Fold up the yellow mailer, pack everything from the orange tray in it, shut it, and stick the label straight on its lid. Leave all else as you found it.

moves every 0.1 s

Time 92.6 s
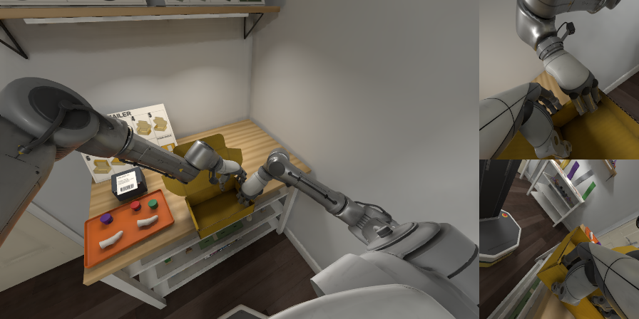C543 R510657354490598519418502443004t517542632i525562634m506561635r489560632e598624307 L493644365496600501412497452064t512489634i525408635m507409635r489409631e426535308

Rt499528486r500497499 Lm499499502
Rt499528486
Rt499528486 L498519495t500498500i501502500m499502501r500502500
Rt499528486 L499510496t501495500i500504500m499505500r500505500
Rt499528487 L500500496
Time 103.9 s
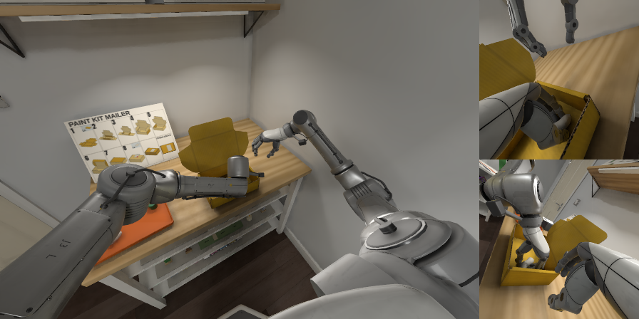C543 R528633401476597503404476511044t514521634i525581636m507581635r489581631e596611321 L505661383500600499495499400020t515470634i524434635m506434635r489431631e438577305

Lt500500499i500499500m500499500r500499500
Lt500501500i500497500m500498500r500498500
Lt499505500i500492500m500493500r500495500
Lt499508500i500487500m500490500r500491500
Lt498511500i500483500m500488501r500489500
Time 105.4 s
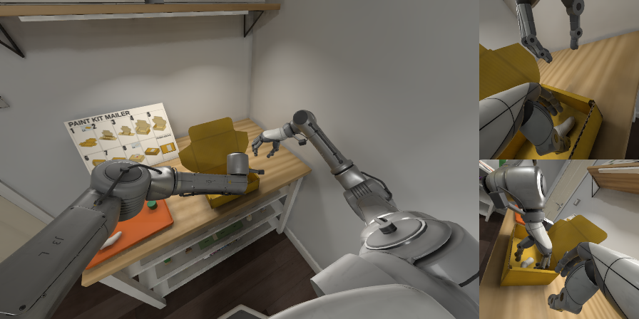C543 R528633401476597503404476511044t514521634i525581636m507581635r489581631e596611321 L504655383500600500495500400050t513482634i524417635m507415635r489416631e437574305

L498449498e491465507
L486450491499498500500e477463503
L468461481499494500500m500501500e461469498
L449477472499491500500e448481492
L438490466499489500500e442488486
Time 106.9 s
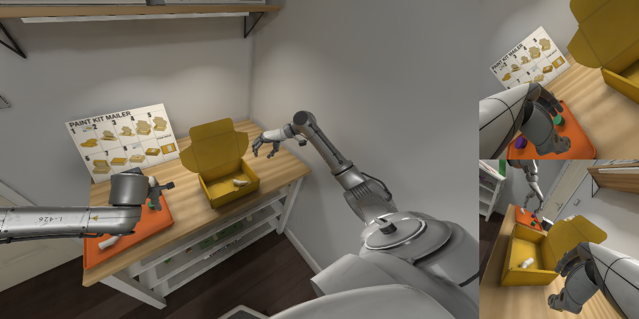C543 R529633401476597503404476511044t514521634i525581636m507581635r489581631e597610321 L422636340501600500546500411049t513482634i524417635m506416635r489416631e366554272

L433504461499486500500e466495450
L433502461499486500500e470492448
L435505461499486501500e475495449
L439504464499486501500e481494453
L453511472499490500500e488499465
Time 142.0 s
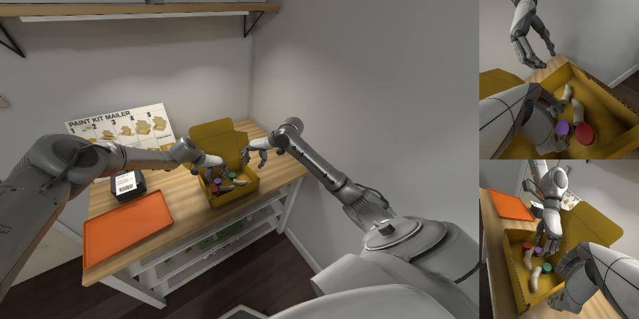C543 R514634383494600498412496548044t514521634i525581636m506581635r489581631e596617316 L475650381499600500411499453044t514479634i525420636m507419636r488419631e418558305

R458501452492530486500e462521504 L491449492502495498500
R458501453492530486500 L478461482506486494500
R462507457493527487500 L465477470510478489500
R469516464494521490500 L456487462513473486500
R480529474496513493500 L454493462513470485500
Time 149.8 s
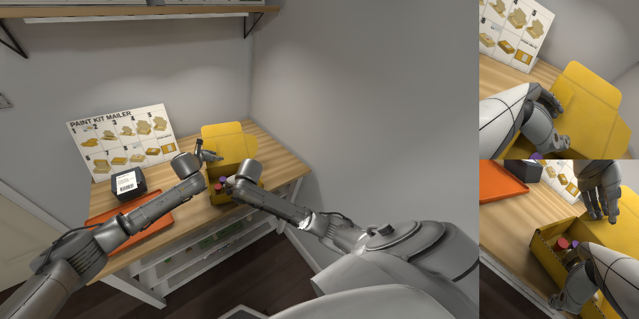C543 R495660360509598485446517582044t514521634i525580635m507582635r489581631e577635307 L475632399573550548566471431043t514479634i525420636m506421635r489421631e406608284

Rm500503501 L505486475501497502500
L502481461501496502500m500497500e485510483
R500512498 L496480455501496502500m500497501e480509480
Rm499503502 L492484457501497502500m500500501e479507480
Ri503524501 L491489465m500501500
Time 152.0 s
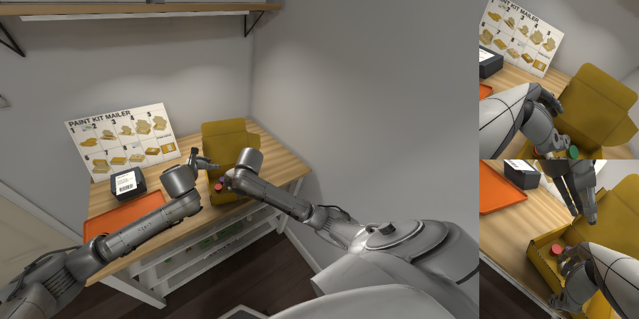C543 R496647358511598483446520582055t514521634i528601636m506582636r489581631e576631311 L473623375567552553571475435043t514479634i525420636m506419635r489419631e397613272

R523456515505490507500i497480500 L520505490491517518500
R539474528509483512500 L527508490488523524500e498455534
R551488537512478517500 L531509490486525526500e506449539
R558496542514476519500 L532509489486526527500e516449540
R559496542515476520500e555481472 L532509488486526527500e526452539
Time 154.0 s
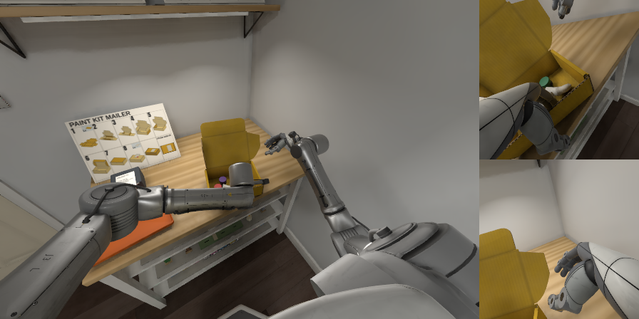C543 R535630410424564515522504597044t514521634i525581636m507581635r489581631e583637299 L503660360504598481515480403041t514479634i524423634m506421634r489419631e428587301

R491503514484523511500
R479509513490515507500 Li501494502
R468511508 Lm500496502
R466507497499501500500 Li501492503m501495503
R473500487 Li501491503
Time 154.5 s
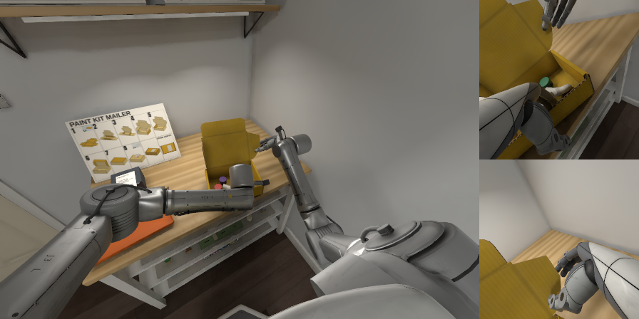C543 R524633414421558522541522589044t514521634i525581636m507581635r489581631e567640302 L504661360504598482515482403040t514479634i524424634m506422634r489419631e429588301

R485494480499499500500 Li501490503m501494503
R496491477499498501500 Li501489503m501494503
R500489476498497501500 Li501489503m501493503
R499490476498496502500i500499500 Li501488503
R492490478497495502500r500498500 Li502487503m501493503
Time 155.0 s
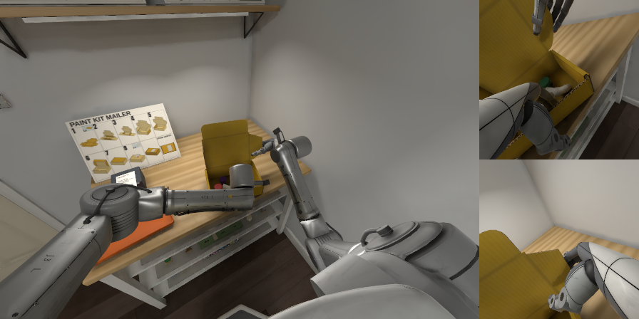C543 R521629403420557519538524589046t514521634i525581636m507584636r489584631e566642297 L503660360504598482515482403040t514479634i524423635m506421635r489419631e428588301

R485491481497495503500m500496499r500496500 Li502486502m501492503
R477492488497495503500 Li502485502
R473495495497495503500i500496499m500496499 Li502485502m501492503
R471497502497495502500i500493499m500496499r500501500 Li502484502m501492503
R471501507498494502500i501488499m500500501r500501500 Li503483502m501491503
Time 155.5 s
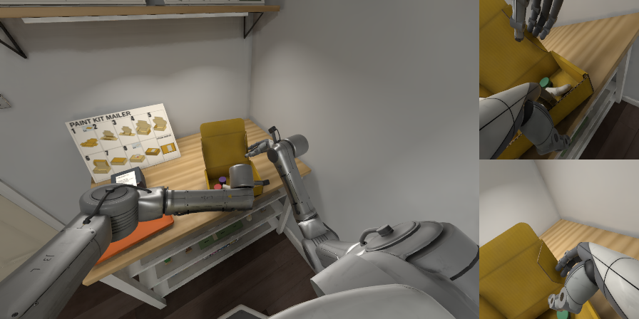C543 R511626398417554510531530590045t514521634i525584635m507579635r489581631e563642299 L503660360504598483515482403041t514479634i524423635m507421635r489419631e428588302

R474506512498495502500i500492500m500501501
R478510515498496502500 Li503483502
R483512517498497502500i500500501 Li503482501m500491503
R488513517498497501500i500503500m500501500
R492510513i500504500m500502500 Li503481501
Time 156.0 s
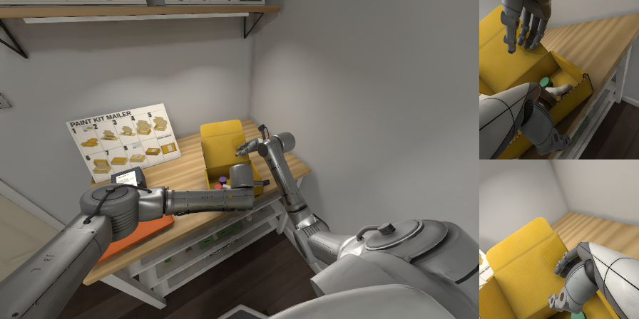C543 R501631406415552503523534591041t514521634i525577635m506578635r489581631e558640306 L504660360503598483515482403042t514479634i524422635m507420635r489419631e429588302

R496506507
R498503503 Li503481501m500491503
Rm500503500 Li503480501
Rm500504500r500503501
R499502501500500501500r500504501
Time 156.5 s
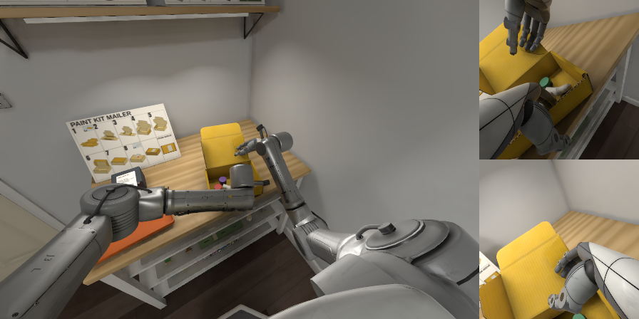C543 R500632407415552502523534591043t514521634i525580635m506579635r489579631e558639307 L504660360503598483515482403043t514479634i524421635m507419635r489419631e429588302

R500500499 L499515497t500498500i502492501m500497501r500502500
R503492489501502500500m500503501r500505501 L499512498498499500500t501495500i501502500m500504500r500505500
R508483477502503499500 L499508499500498500500i501504500m500505500r500505500
R519478467502504498500r500501500 L499502498501498501500t501496500i500503501m500504501r500505500
R527477462502503498500r500498500 L499498497502498501500t501496500i500502501m500503501r500505500
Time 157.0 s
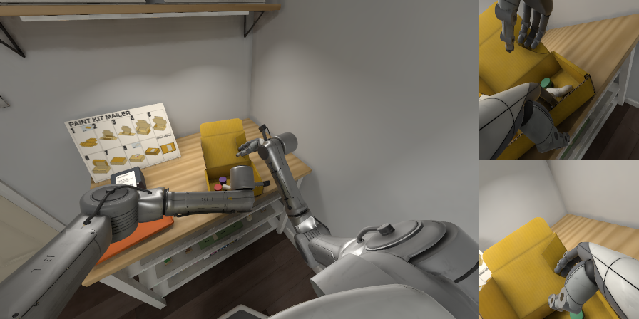C543 R504627398416554507528532591044t514521634i525580635m506583636r489584632e560642300 L503660360503599485517485403032t515474634i525427635m507425635r489424631e429588300

R529479465502502499500i500501500m500499500 L499494498503498501500i500503500m500504500r500505500
R525484472502500498500m500498500 L498490500504498501500t501496500i500505500m500505500r500505500
R512488483507491491500 L498489502505498501500t501496500i500504500m500505500r500505500
R499490492512481484500 L498490502505498501500i500504500m500505500r500505500e500494502
R493491497515475480500 L499494501t501497500i500505500m500505500r500505500
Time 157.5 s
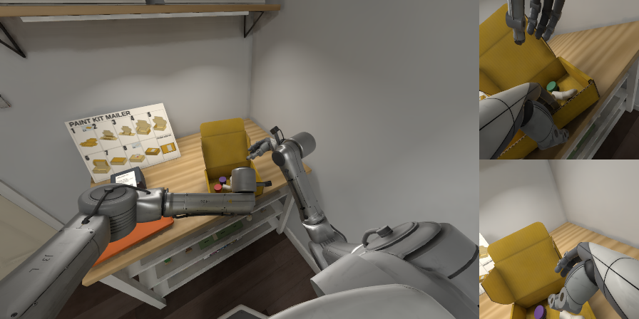C543 R513620388421560507525522594044t514521634i525581635m506581636r489582632e570641297 L503657361502600492521492402021t515469634i525432635m507431635r489432631e428587301

R492492497515474479500 L499497500501500500500t501497500m500505500r500505500
R491491496515474479500 Lt501496500i500504500m500505500r500505500
R490490495515475480500 Lt501496500i500505500m500505500r500506500
R490490495516475480500 Lt501496500i500505500m500505500r500506500
R490491495516474480500 Lt501496500i500505500m500505500r500506500
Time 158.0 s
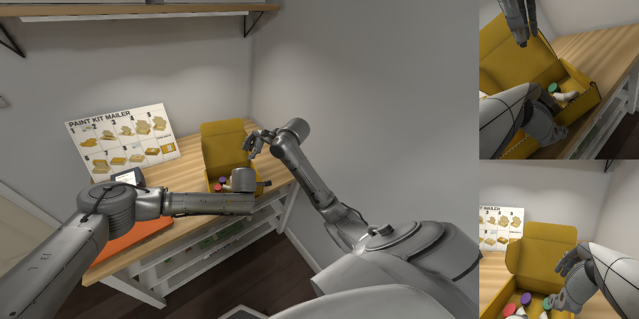C543 R509617386452587496478492597044t514521634i525581635m506581636r489582632e584630309 L502656361502600494521494402007t516463634i525439636m507440636r489441632e427586301

R490491496515474480500 L500500499t501496501i500499500m500505500
R490491496515475480500 Lt501496501m500501500
R488490495515476479500 Lt501495500m500499500
R486488495514478480500 Lt501494498i500504499m500503499r500502499
R480484498508487487500 L499499499500497500500t502484494i498510497m499506498r500503499
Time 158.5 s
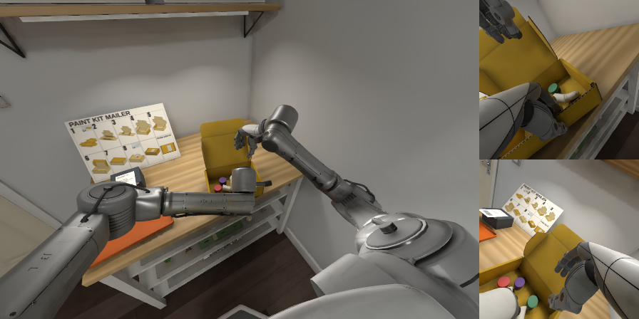C543 R505613385487599507436486575044t514521634i525581635m506581636r489582632e589615322 L503656361502600494521494402002t517459635i525440635m507442636r489444632e427586301

R473480503502497494500 L499500501500493500500t503475489i497515494m499509496r500505498
R463475508498503497500 L499499502500492500500t503472487i498513494m499509495
R456471514497504497500 L498499502500492500500t503472487m500510495r500506497
R457473522498503499500 L498499501500491500500t503472487i498511495
R463478529501503501500 L499499501501491500500t503473487r500505498
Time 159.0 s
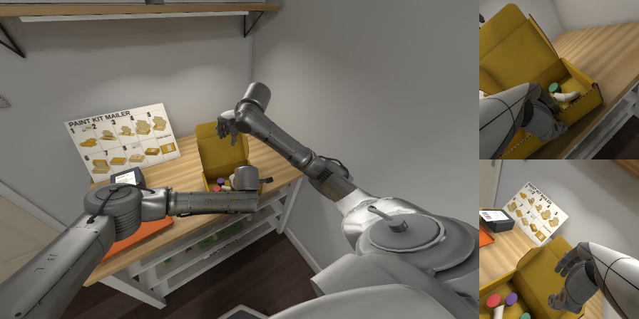C543 R487601391495600506435492576044t514521634i525581635m506581636r489581632e571604339 L502656362503600494534493406000t517458634i525444634m508444635r489445631e431588300

R469483534503503502500 L500499501501492500500t503473487e509498502
R471485537504503503500 L500499501500492500500t503473488i498512495
R471486538504503503500 Lt503473488e507495503
R471486538504503503500 Lt503472488
R472487536504503503500 Lt503472488
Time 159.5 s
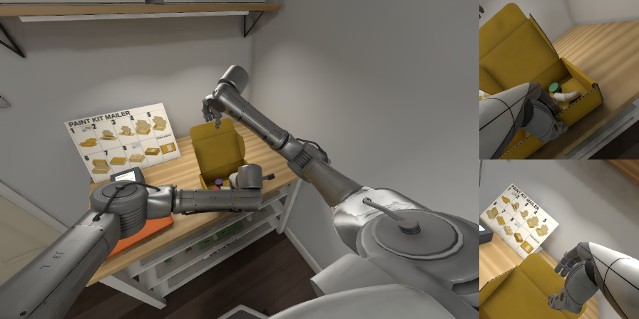C543 R472594411492599510439488578044t514521634i525581635m506581636r489581632e554595347 L502656363503600494543494410000t517458634i524444634m508444635r489445632e434586301

R474491532504502503500 Lt503472488
R479500522504503502500 Lt503472487i498511495
R484510511503504502500 Lt503472487
R491510503502503501500 Lt503472487
Lt503472487
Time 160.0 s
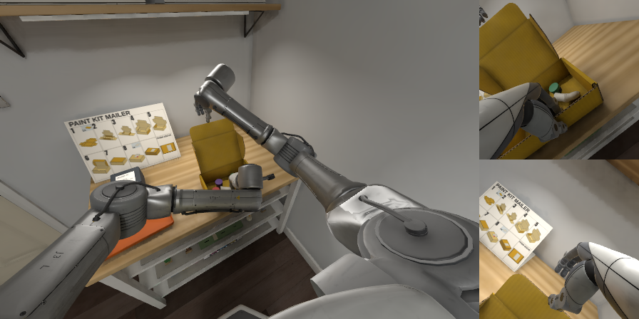C543 R462594421490599514443483581044t514521634i525581635m506581636r489581632e544591348 L502656363503600494542494410000t517458634i525444634m508444635r489445632e434586301

R500500499501501500500 Lt503473488
Lt503473488
Lt503472487
Lt503472487r500506497
Lt503473488
Lt503473488m498510495
L500498498t503473488
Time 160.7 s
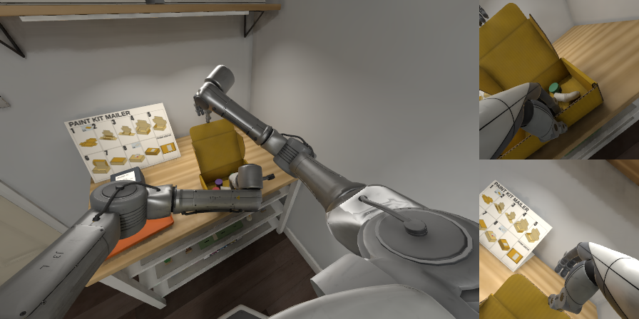C543 R462595422491598514444483581044t514521634i525581635m506581636r489581632e544592348 L502656363503600494542494410000t517458634i525444634m508444635r488445631e434586301

Lt503473488
Lt503472487r500505498
Lt503472487
Lt503473487
R502501495501500501500t501503500i500497500m500496500r500496499 L500499498t501486495i499505498m499505498r500502499
R508505488502501502500t501505500i500495500m500494500r500494499 L500499497t500500501i500501500m500501500r501500500e501495502
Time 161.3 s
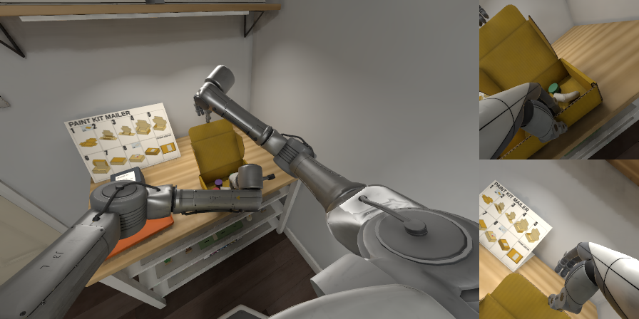C543 R463595421490598515444482581042t514522634i525580635m506580636r489580632e544592348 L503656363503600494543494410000t517458634i525444634m507444635r488445631e434586301

R511511485m500494500 L501499496t500501500i500499500m500499500r500499500e502491504
R509515486t501504500i500496500m500494500r500496500 L501498496e502490504
R506518488t501504500i500496500m500494500r500496500 L501499496t500500499i500499499m500499499r500499500e501494502
R504519490t501504500i500496500m500494500r500496500 L500499497i500499500m500499500r500499500e501497501
R503515492t501504500i500495500m500494500r500496500 L494496494t499504500i500495500m500495500r500495500
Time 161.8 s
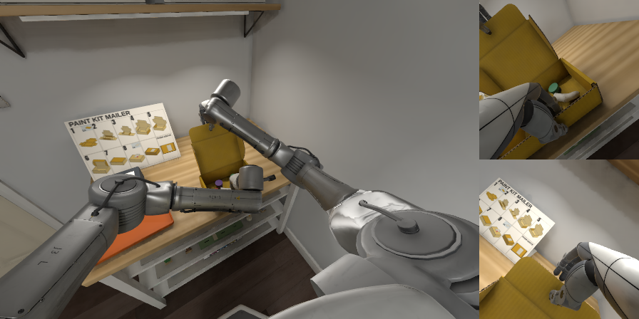C543 R467603416489598516445480581027t515529634i525573635m506570636r489572631e551601344 L503656361503600494543494410002t517460634i525442634m507442635r488444632e434582303

Rt501504500i500496500m500494499r500496500 L484490488t499507500i500489501m500488500r500492499
R499501497t501504500i500495500m500494499r500496500 L475484484t498510500i500487501m500487500r500486500
Rt501504500i500495500m500495500r500496500 L469478482t498510500i500488501m500488500r500491499e466488498
Rt501504500i500495500m500496500r500496500 L469471482t498510500i500489500m499490500r500489500e464482497
Rt501504500i500495500m500495500r500496500 L470463484t499509500i500491500m499491500r500488500e465477497
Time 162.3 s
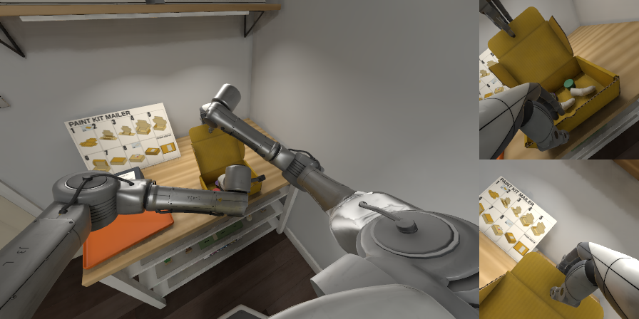C543 R467605415489598516445480581013t516534634i525565635m506561635r489566631e551603343 L491647355503600495543494410033t515473634i525424635m507425635r488429631e419578302

Rt501504500i500495500m500495500r500496500 L470465487501506501500i500495500e460485491
Rt500499500i500499500m500495500r500496500 L467474490505518501500
Rt501508498i499495498m500500499r500494500 L461485491508527501500
Rt502517495i499491497m500499498r500494500 L457490492510532501500
Rt502524491i498489495m500497497 L456492493510533501500
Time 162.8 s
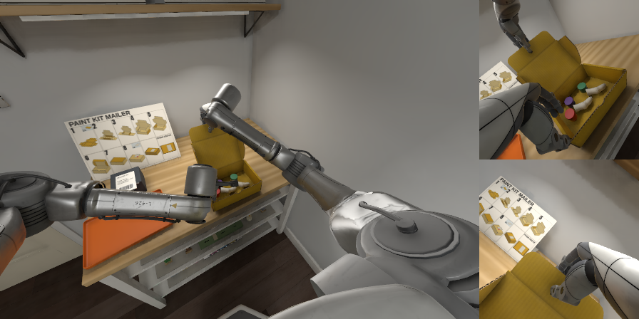C543 R467605415489598516445481581006t516537634i525561635m506557634r489558631e551602343 L474636351502600505511505401044t514479634i525420635m506419636r488419631e393570293

Rt502521492m500495497 L457494496510534501500e442484459
R502498496505500503500t502520492i498490496m499493497r500497500 L460495504510533500500
R506497490511500507500t501519493r500496498 L461496514509532498500
R509498485516500511500t501518493r500495498 L463497522507531496500
R510500483518500513500t501518493i499491497 L466498530507530495500
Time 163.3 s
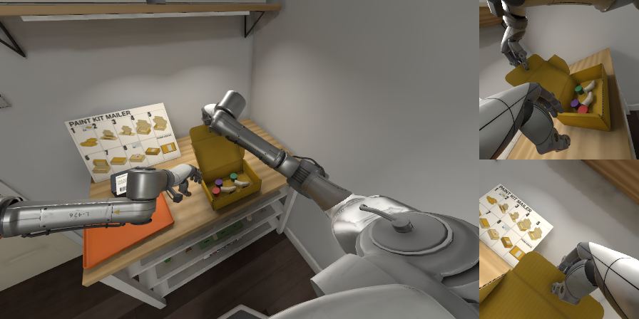C543 R468604413484595525446470579001t517540633i524559634m506556634r489556631e557609339 L456634355508598517461519410044t514479634i525420635m506419636r488419631e370563275

R510503484518500513500t501518493r500497499 L471499533507527495500
R509506484518500513500t500518493i499490497r500496498 L476499531506523495500
R509510485518500513500t500518494 L483498522504516497500
R509512485517500513500t500517494 L492498511
R508514485518500513500t499515494m500492496
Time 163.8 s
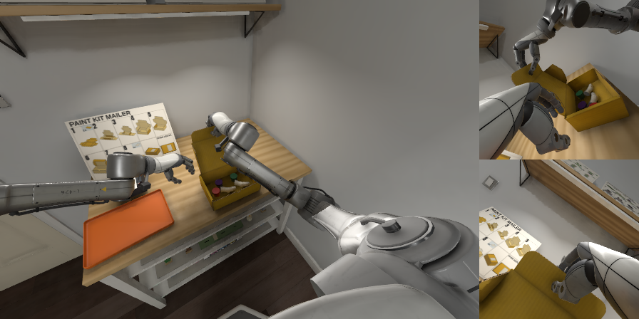C543 R472604406463575555458433562000t518544632i524560635m506557635r489557631e565628320 L445633369522596520431529434044t514479634i525420635m506419636r488419631e372554278

R507515486518500513500t499513495r500494497
R506518487518500513500t501515494m500494497r500497499 L499499499501500500500
R505519489517500513500t501515494 L499500499
R504517491513501510500t501515494
R501511495507501506500t501515494m500493497
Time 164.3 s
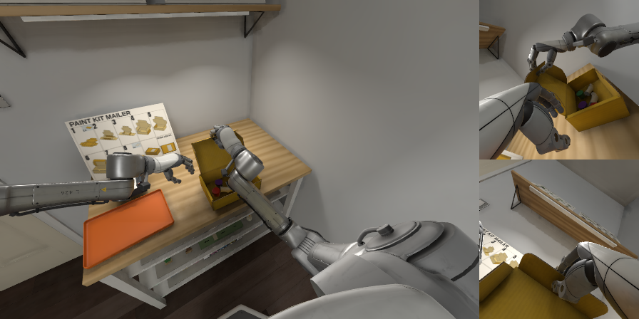C543 R475608401451548573473412539000t518545632i524559635m506558635r488557632e555645293 L444633369522595521431530434044t514479634i525420635m506419636r488419631e371555278

Rt501515494r500496498
R500503499t501515493
Rt501515493
Rt501515493r501497499
R500499499500500500500t501515494
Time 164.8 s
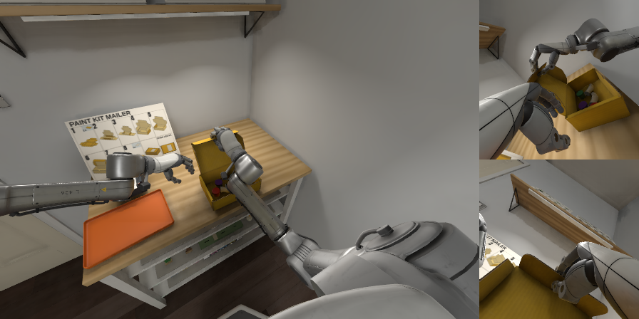C543 R475610401450543575476410536000t518544632i524559634m506558635r488557631e552646290 L444633369522595521431530434044t514479634i525420635m506419636r488419631e371555278

Rt501515494
Rt501515494
Rt501516493
Rt501513495i499493497m500494498
Rt500506498i500497499m500498499r500499500
Rt500499500i500501500m499500500r500501500
Rm500501500
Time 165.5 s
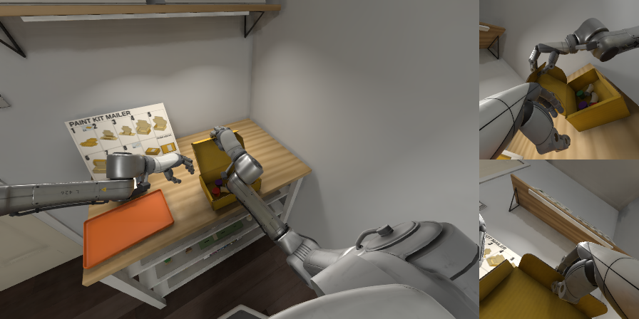C543 R475609401450543575475410535001t517543632i524560635m506559635r489559632e552646291 L444633369522595521431530434044t514479634i525420635m506419636r488419631e371555278

Rt500499500r500501500
Rt500499500i500500499m500500499
Rt500497500i500501499m500501499r500502499
Rt499493501i500506500m500507499r500506499
Rt498489501i500511500m500512499r500513500
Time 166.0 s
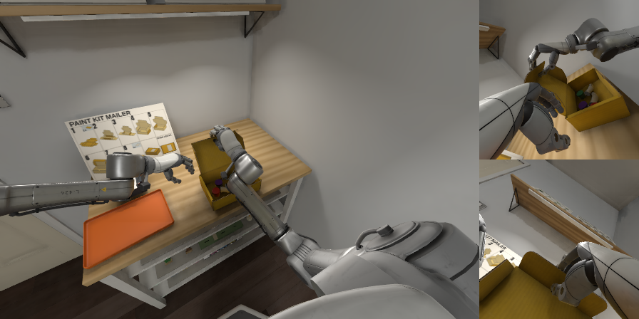C543 R475609401450543575475410536012t517538633i525567635m506566635r489565631e552646291 L444633369522595521431530434044t514479634i525420635m506419636r488419631e371555278

Rt498486501i500514500m500514499r500517499
Rt498486501i500516500m500517499
Rt498487500i499516499m500516499r500512499
Rt498488500i499516499m500510501r500509501
Rt498488500i499515498m500506501r500509501
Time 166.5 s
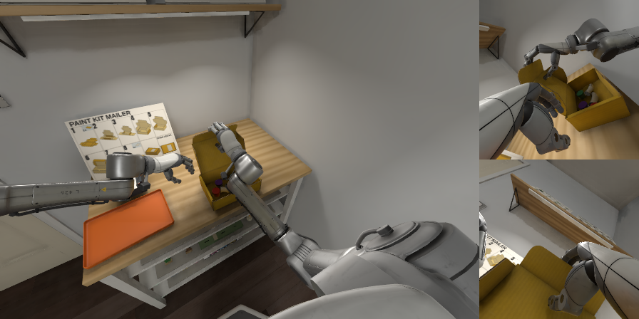C543 R475610401450543575475410536058t513517634i524593634m506589634r489586631e552646290 L444633369522595521431530434044t514479634i525420635m506419636r488419631e371555278

Rt498490500i501504501m500504501r500508500
Rt499495500i501497501r500505500
Ri501494501
Ri500495501
R501499499i500496501
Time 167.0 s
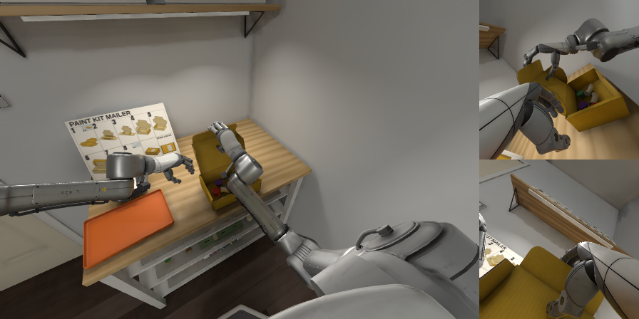C543 R475609401450543575476410536067t512510634i525593635m506592635r489592631e552646290 L444633369522595521431530434044t514479634i525420635m506419636r488419631e371555278

R505496491498500499500i500496501
R511491481495500497500
R512483476492499494500
R508476479489499492500
R495466492481501488500
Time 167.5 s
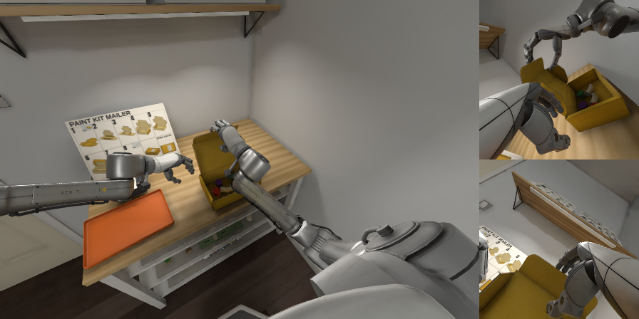C543 R478604393453554570469416545065t512510634i525590636m506592635r489592631e566642297 L444633369522595521431530434044t514479634i525420635m506419636r488419631e371555278

R481459506474502483500i500501500
R476459512473502481500
R479465511477501483500
R488475505485501489500
hold
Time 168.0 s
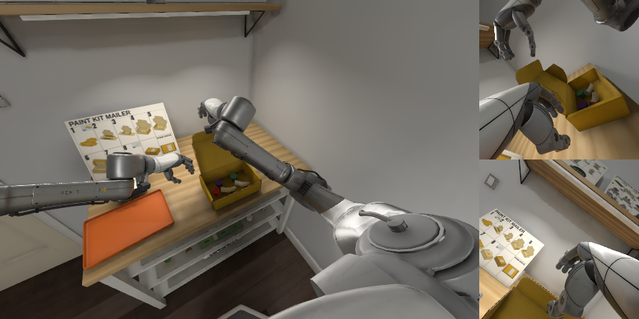C543 R470588396474587542454451574065t512510634i525591636m506592635r489592631e559615333 L445633369522595521431530434044t514479634i525420635m506419636r488419631e372554277

R501497498 L502498498500500500500
R501499499
hold
hold
hold
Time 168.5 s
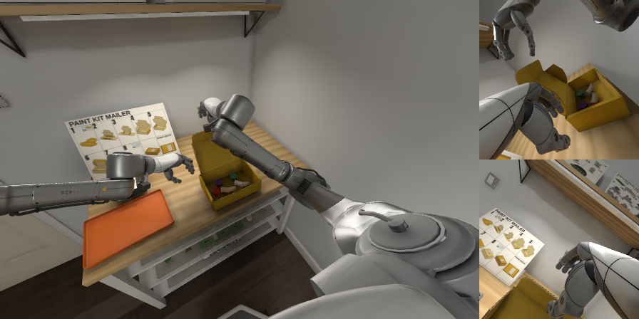C543 R470588396474587542454451574065t512510634i525591636m506592635r489592631e558614334 L445633369522595521431530434044t514479634i525420635m506419636r488419631e372554278

R500499499
R501499499
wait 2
R500499499
R497500504497500498500
R488502517491500494500
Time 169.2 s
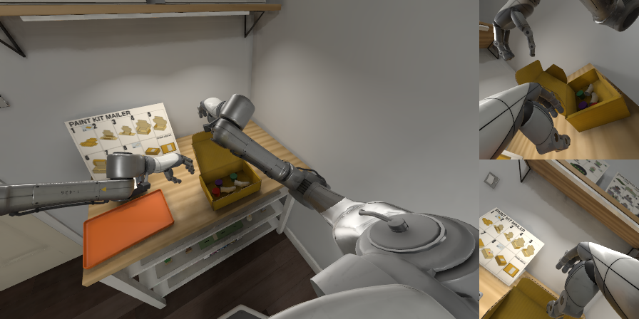C543 R470588397475588540453452574065t512510634i525591636m506592635r489592631e557614335 L444633369522595521431530434044t514479634i525420635m506419636r488419631e371554278

R480505529485500489500
R475508536481500487500
R479511530482500488500
R490517513489500493500
R501518495495500497500
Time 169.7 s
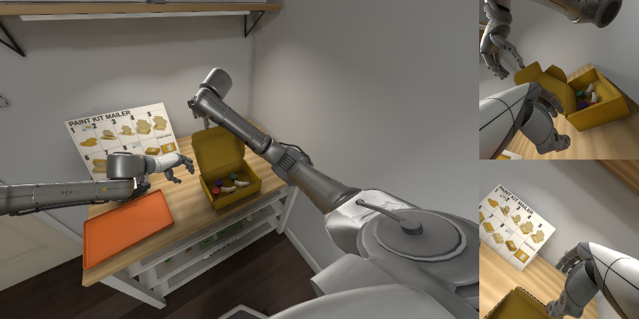C543 R462595410491599514447483583065t512510634i525591636m506592635r489592631e543598345 L445633369522595521431530434044t514479634i525420635m506419636r488419631e372554277

R510513482496500497500
R514505476494500496500
R515503474493500495500
R514504474493500495500
R514506474493500495500
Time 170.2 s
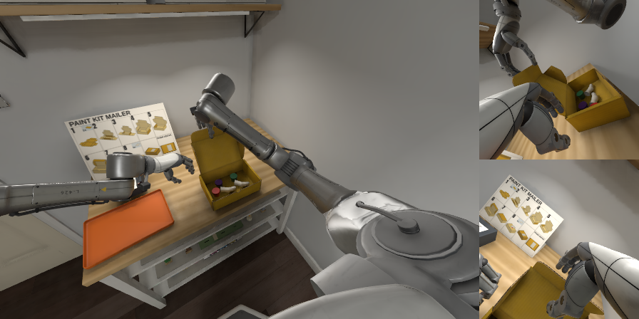C543 R468599399498600505447495584065t512510634i525591636m506592635r489592631e546602343 L445633369522595521431530434044t514479634i525420635m506419636r488419631e372554278

R514507474493500496500
R514509474493500496500
R514511475493500495500e510503499
R513512476493500495500e519496503
R513515477494500496500e527491505 L499501504498502500500
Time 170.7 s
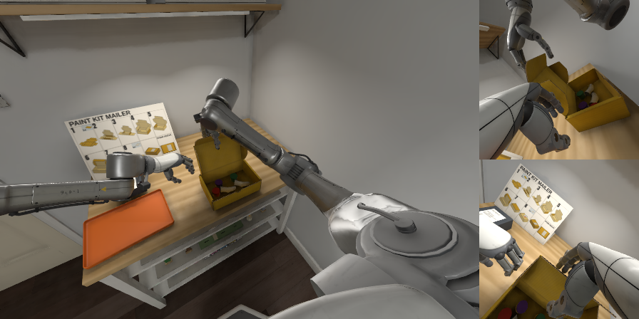C543 R474604386505600494447508584066t512510634i525592636m506592635r489592631e552604342 L445633369522595521431530434044t514479634i525420635m506419636r488419631e372554278

R512518478495500497500e530490504 L494505518495506500500
R512522480496500498500i500499499e528494501 L492509532492510501500
R511523483e521503495 L495513540491512502500
R510524485498500500500e510505494 L505516538493510502500e563519543
R507526485498500500500i501499500e510515489 L519520529497506501500e549540528
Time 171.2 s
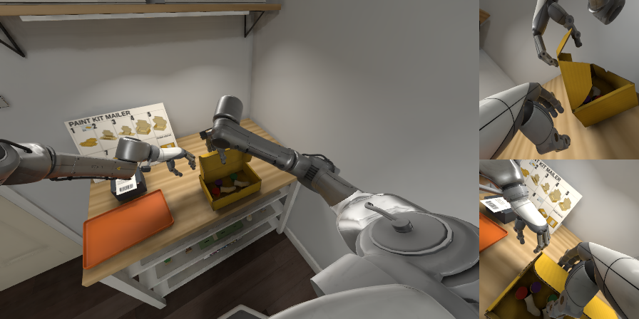C543 R479615376508599488447514584067t512510634i525593635m506592635r489592631e564604340 L443639383523597505421522443044t514479634i525420635m506419636r488419631e395549296

R505526486 L526525520499502501500e537547515
R503527487t500503501i500497501m500500501 L527525514e532542510
R503530489501499500500t501510501i500492501m500496501 L524523511e527538506
R503533489505499503500t502521500i499486501m500492500 L521522508e521535502
R503526489507500505500t503535497i499477500m501486499 L517518503e515528500
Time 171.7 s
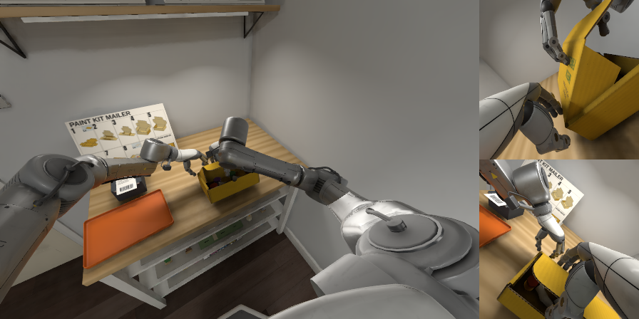C543 R481625371503600497447504585081t511503633i524600634m505601635r489596631e571613334 L454650393522598504420520444042t514479634i523424635m506419636r488419631e410569302

R502518491503500502500t504547492i499469498m501481498r500494500 L513513496i502495501
R500511496498499499500t504542492 L508506494i502494501
Rt501528496i500474499m501485499 Li503493501
Rt498506501i500488499m500496500r500496500 Li505494501
Rt498501502i500493499m500492500
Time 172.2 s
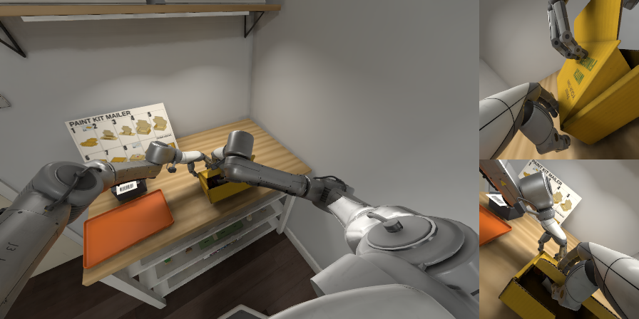C543 R482629369499600501447499585025t517538630i524574634m506584634r489589631e575616329 L457653393522597504420521443044t514479634i523419635m506419636r488419631e412572302

Rt498498501i500497500m500493500 Li504496501
Rt497482503i501508501m500499501r500494500
Rt496476503i501514502m500507502r500498500 Li504497500
Rt496474501i501515501m500510501r500503500
Rt497479499i500511500m500510500r500508500 Li501500500
